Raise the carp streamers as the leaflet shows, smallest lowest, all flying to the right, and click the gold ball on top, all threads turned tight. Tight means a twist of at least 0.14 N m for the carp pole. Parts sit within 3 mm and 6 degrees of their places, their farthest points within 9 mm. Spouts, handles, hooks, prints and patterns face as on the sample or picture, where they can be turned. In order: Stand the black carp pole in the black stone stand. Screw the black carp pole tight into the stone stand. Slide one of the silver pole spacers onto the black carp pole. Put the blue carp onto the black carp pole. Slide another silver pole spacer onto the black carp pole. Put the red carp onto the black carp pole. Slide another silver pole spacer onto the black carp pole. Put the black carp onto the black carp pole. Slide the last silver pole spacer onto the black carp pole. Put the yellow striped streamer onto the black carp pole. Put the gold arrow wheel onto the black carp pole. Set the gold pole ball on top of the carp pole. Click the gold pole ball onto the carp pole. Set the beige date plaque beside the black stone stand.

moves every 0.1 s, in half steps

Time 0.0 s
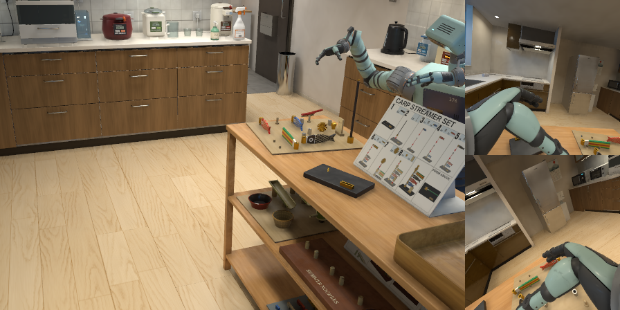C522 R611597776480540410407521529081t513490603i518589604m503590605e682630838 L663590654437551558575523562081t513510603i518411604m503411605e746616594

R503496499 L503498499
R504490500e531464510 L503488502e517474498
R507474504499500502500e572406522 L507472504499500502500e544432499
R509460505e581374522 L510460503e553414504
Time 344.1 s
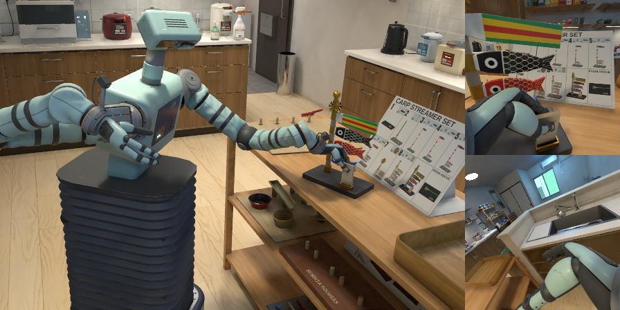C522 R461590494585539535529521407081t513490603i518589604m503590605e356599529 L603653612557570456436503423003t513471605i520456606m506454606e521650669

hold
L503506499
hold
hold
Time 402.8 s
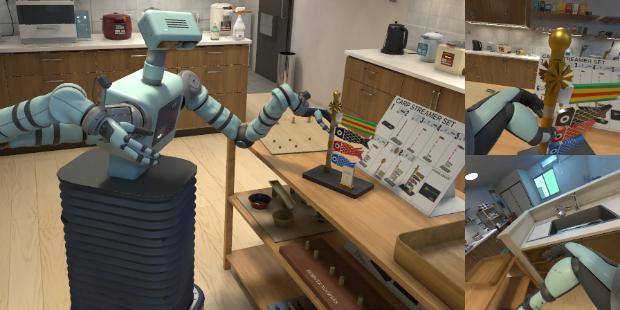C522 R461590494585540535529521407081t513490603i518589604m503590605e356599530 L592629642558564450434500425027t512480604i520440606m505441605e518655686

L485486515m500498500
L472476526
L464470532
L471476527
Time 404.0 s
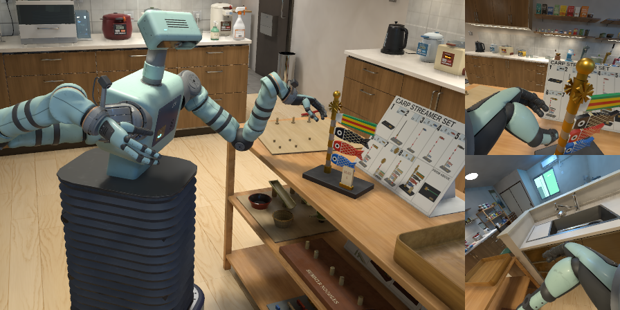C522 R462590494585540535529521407081t513490603i518589604m503590605e356599530 L582621651558564450434500425032t512483604i520439605m505439605e516658684

L462464536
L456460537
L457462536
L468470528e503492454
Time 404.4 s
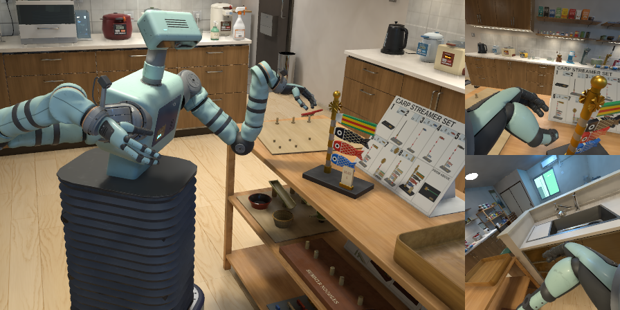C522 R461590494585540535529521407081t513490603i518589604m503590605e356599530 L573614659558564449434500425032t512483604i520439605m505439605e516658674

L479480521e504492468
L489488512e502496480
hold
hold
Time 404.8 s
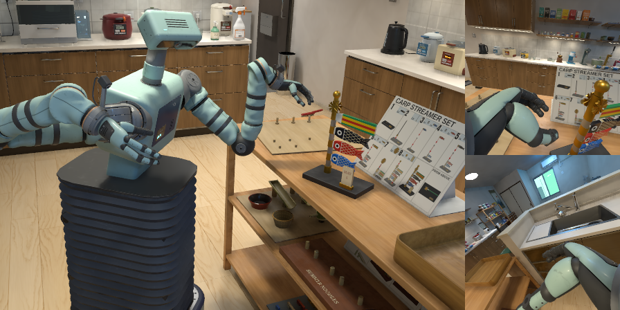C522 R462590494585540535529521407081t513490603i518589604m503590605e356599529 L571612660558564450434500425032t512483604i520439605m505439605e517656669

hold
hold
hold
hold
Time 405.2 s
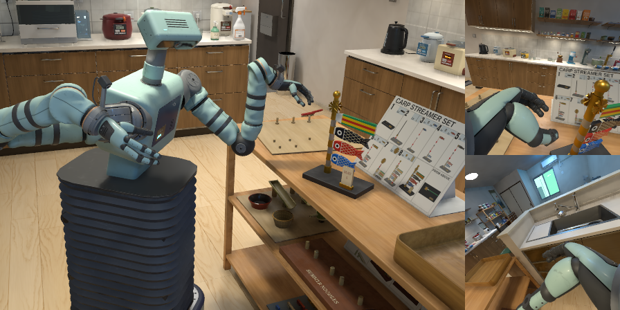C522 R461590494585540535529521407081t513490603i518589604m503590605e356599530 L571612660558564450434501425032t512483604i520439605m505439605e517656669

hold
hold
hold
hold
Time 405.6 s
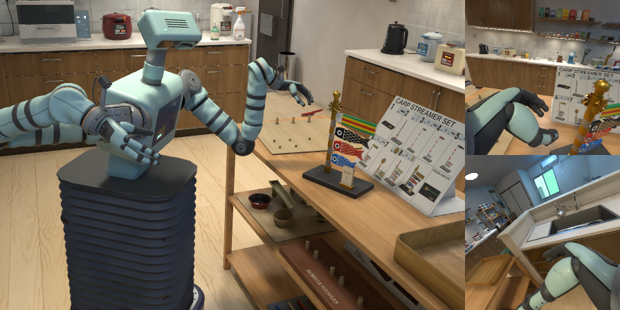C522 R461590494585540535529521407081t513490603i518589604m503590605e356599530 L571612660558564450434501425032t512483604i520439605m505439605e517656669

done
